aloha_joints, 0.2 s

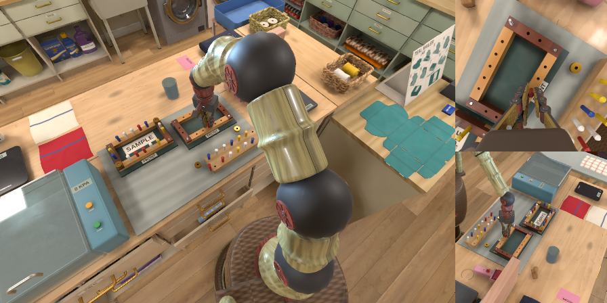R joints -12 21 30 83 -3 41 49, 648 125 72, 8 -2 -100, -57 -82 -3, 11. Torso joints 243. Camera 41 178 839, 49 -12 -86, -22 -97 0
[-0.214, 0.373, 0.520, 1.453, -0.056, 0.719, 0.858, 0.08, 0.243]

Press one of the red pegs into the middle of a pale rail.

[-0.215, 0.376, 0.523, 1.455, -0.059, 0.716, 0.860, 0.20, 0.243]
